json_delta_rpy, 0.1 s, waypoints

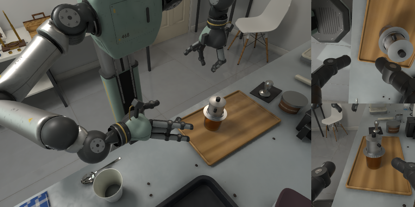R 495 -159 233, -2 98 -21, 100 2 1, 78, tips 0 -49 145, 23 101 130, 0 47 146, -23 102 130. L 438 105 254, -2 -1 -100, 100 -7 -2, 33, tips 0 26 145, 23 -102 130, 0 -25 146, -23 -102 130. Base. Camera 793 -413 661, -57 42 -71, 63 77 -5

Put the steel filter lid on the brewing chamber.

{"right": {"position": {"x": 0.1, "y": 0.5, "z": 0.0}, "rotation": {"roll": -0.2, "pitch": 0.0, "yaw": 0.3}, "thumb": {"thumb_x": 0.0, "thumb_y": 0.4, "thumb_z": 0.0}, "index": {"index_x": 0.0, "index_y": 0.3, "index_z": -0.2}, "middle": {"middle_x": 0.0, "middle_y": 0.7, "middle_z": -0.1}, "ring": {"ring_x": 0.0, "ring_y": -0.2, "ring_z": 0.2}}, "left": {"position": {"x": -27.2, "y": 10.0, "z": 13.5}, "rotation": {"roll": 0.1, "pitch": 0.3, "yaw": 0.0}, "grip": 0.27, "thumb": {"thumb_x": 0.0, "thumb_y": 0.8, "thumb_z": -0.2}, "index": {"index_x": 0.0, "index_y": 0.4, "index_z": 0.2}, "middle": {"middle_x": 0.0, "middle_y": -0.5, "middle_z": -0.1}, "ring": {"ring_x": 0.0, "ring_y": -1.1, "ring_z": -0.2}}, "base": {"forward": -0.1, "left": 0.3, "turn_left": 0.0}}
